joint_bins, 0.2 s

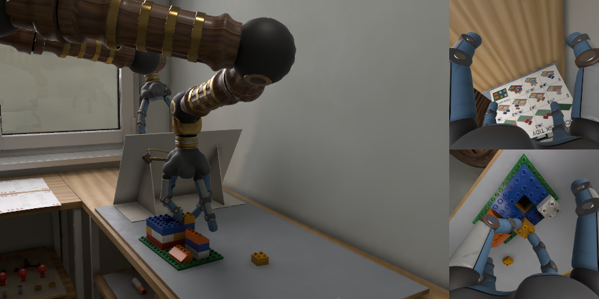R joints 36 82 -112 119 71 -74 84, 526 -74 99, 0 0 -100, 100 5 0, 25, tips 0 -21 178, 116 0 177, 0 23 178, -129 0 171. L joints -5 81 85 78 -70 -104 132, 725 556 253, 10 -23 -97, 92 38 0, 195, tips 0 110 179, 110 0 179, 0 -110 179, -110 0 179. Torso joints 365. Base. Camera 33 -1056 469, 52 84 -18, 85 -52 2

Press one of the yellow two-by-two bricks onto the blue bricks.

128 126 127 126 126 129 127 12 128 128 128 128 128 128 128 128 128 128 128 128 128 128 128 127 128 128 129 255 128 128 128 128 128 128 128 128 128 128 128 128 128 128 128 128
